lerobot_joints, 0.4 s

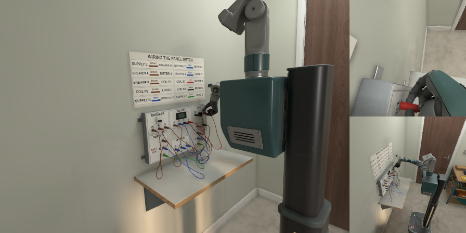R joints 68 69 -54 94 -115 83 -44, 609 -394 283, 62 43 -66, -5 -81 -58, 0, tips 13 36 105, 18 58 109, 6 45 62, -10 43 56, -22 42 51. Torso joints 721. Base. Camera -235 580 474, 76 -63 -15, -64 -76 -6
{"j1.pos": 67.8, "j2.pos": 69.0, "j3.pos": -53.7, "j4.pos": 93.8, "j5.pos": -115.0, "j6.pos": 82.9, "j7.pos": -44.3, "grip.pos": 0, "thumb_x.pos": 13.4, "thumb_y.pos": 36.4, "thumb_z.pos": 104.8, "index_x.pos": 18.2, "index_y.pos": 57.8, "index_z.pos": 108.7, "middle_x.pos": 6.1, "middle_y.pos": 45.4, "middle_z.pos": 62.3, "ring_x.pos": -10.1, "ring_y.pos": 43.1, "ring_z.pos": 56.0, "little_x.pos": -21.7, "little_y.pos": 41.6, "little_z.pos": 50.9, "t1.pos": 720.5, "forward.pos": 0.0, "left.pos": 0.0, "turn_left.pos": 0.0}

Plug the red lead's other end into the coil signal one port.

{"j1.pos": 66.8, "j2.pos": 71.0, "j3.pos": -53.3, "j4.pos": 96.1, "j5.pos": -114.2, "j6.pos": 81.8, "j7.pos": -43.9, "grip.pos": 0, "thumb_x.pos": 20.6, "thumb_y.pos": 58.7, "thumb_z.pos": 91.0, "index_x.pos": 23.5, "index_y.pos": 34.9, "index_z.pos": 91.6, "middle_x.pos": 6.1, "middle_y.pos": 45.7, "middle_z.pos": 62.0, "ring_x.pos": -10.7, "ring_y.pos": 42.8, "ring_z.pos": 55.3, "little_x.pos": -21.7, "little_y.pos": 42.0, "little_z.pos": 50.5, "t1.pos": 720.6, "forward.pos": 0.9, "left.pos": 0.0, "turn_left.pos": 0.2}
